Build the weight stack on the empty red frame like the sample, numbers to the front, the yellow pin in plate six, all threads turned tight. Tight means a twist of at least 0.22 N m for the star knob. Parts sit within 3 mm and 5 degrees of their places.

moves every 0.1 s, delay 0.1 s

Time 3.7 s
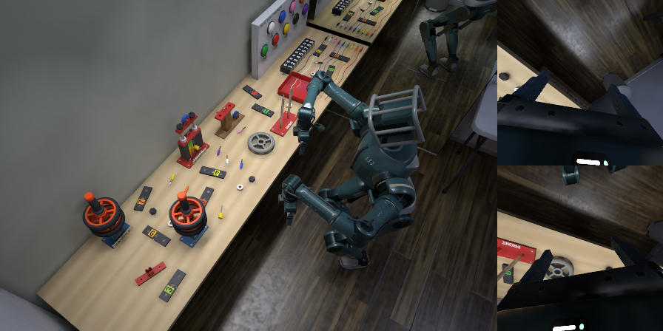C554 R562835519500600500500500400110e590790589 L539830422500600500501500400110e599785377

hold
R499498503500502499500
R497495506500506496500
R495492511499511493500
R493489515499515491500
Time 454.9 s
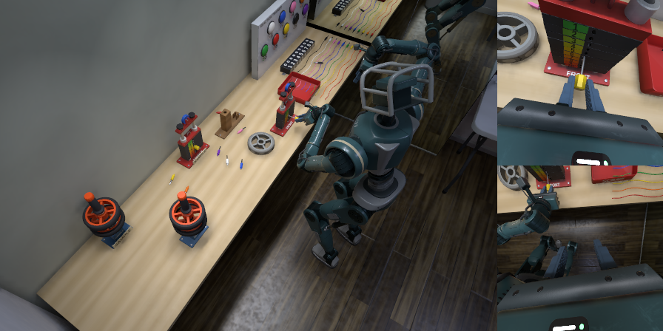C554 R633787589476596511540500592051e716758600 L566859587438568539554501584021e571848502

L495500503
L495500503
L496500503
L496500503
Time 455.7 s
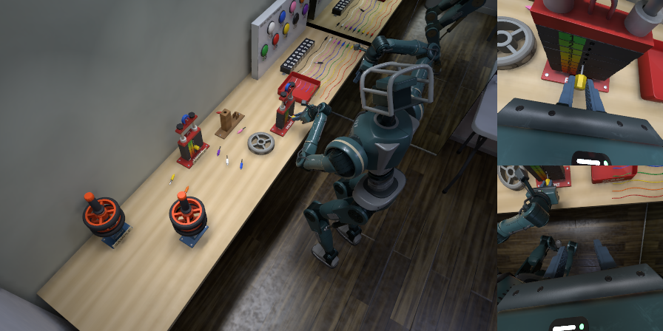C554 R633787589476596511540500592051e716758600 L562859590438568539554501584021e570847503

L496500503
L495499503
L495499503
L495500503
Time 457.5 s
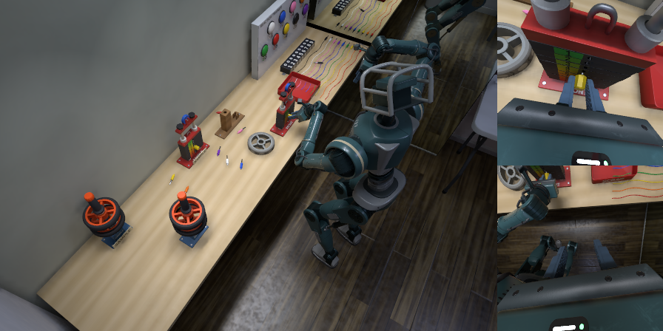C554 R633787589476596511540500592051e716758601 L557859593438568539554501584021e568845504

L501499500500500500500
hold
L500500500
L501499499
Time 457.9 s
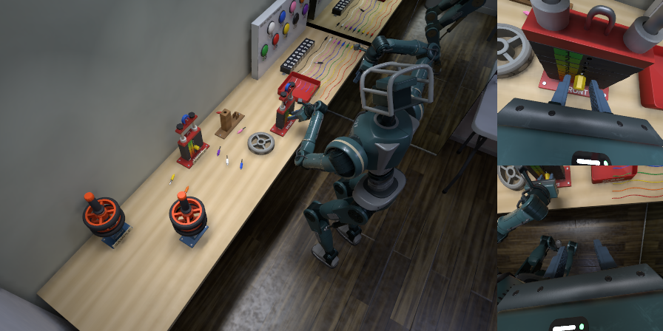C554 R633787589476596511540500592051e716758600 L557858593438568539554501584036e568845505

L505494496
L510487492
L514481489
L513479485500501500500
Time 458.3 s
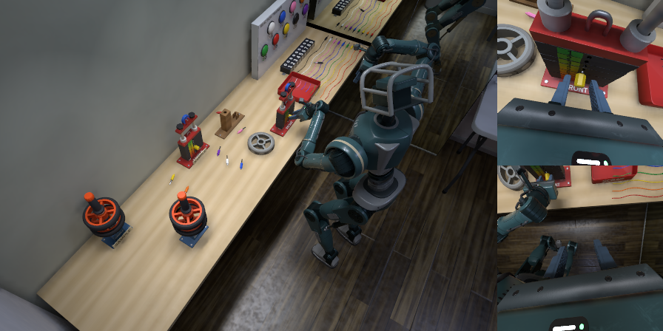C554 R633787589476596511540500592051e716758600 L561854590438568539554501584036e569845505

L498480475501502501500
L481483465501503502503
L467488461501504502500
L458493460501505502505
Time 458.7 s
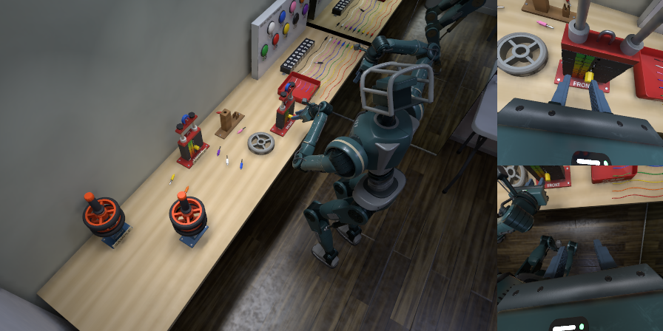C554 R633787589476596511540500592051e716758601 L558846578438566543557500582039e560847495

L454496461501505503500e468504447
L453497462502505503506e472500444
L453499464502505502500e474495442
L453500465502505502500
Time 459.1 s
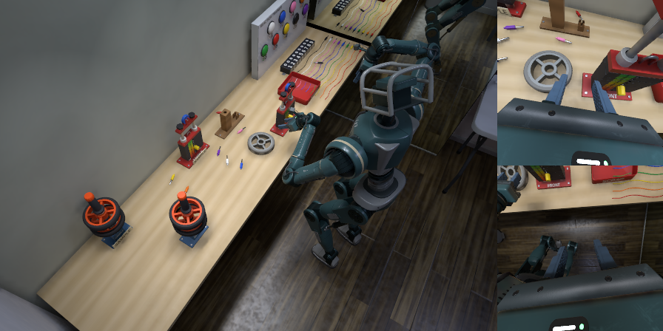C554 R633787589475596511540500592051e716758601 L538844561440563549564501577049e547847470

L458500470502504502500
L464500475501503502500
L474501482500502502500
L483501488500501501500
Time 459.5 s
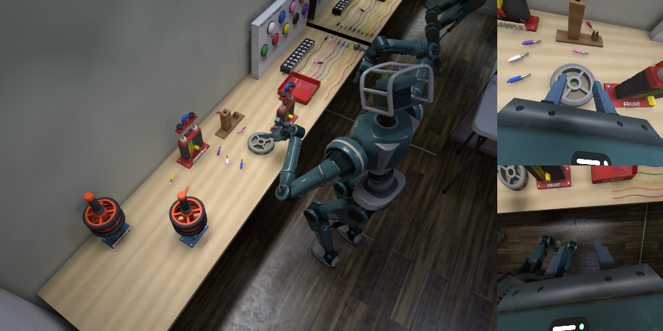C554 R633787589476596511540500592051e716758600 L522844549441560554568501573049e542842453

L492500494
hold
L500501500500500500500
hold
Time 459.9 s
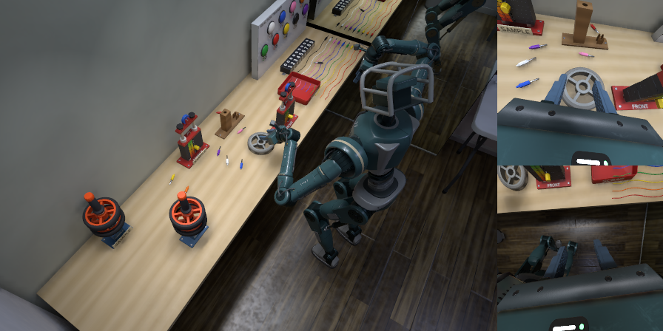C554 R633787589476596511540500592051e716758601 L518844546441560555569501573049e540840447

hold
hold
hold
hold
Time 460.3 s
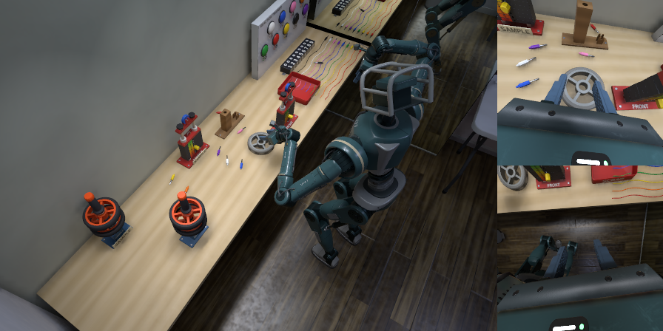C554 R633787589476596511540500592051e716758600 L518844546441560555569501572049e540840447

hold
hold
hold
hold
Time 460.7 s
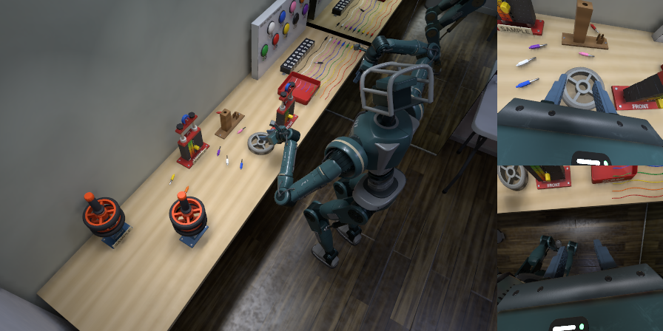C554 R633787589476596511540500592051e716758600 L518844546441560555569501573049e540840447

done
